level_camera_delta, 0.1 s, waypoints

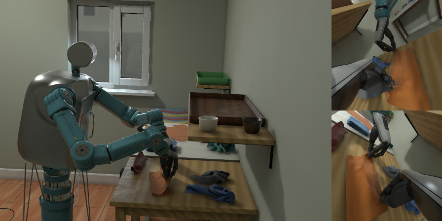R 35 627 1657, 3 100 3, 71 -4 70, 0, tips 14 36 125, 20 48 125, 4 48 125. L 20 625 1823, 4 100 -6, -60 7 80, 0, tips 14 -41 125, 26 -47 125, 4 -51 127. Base. Camera 710, 1 21 98, 100 -4 0

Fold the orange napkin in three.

R514511504500500501501t504524491i499485493m500494496 L514511503500500499500t504478491i493511495m500509496 B500500500
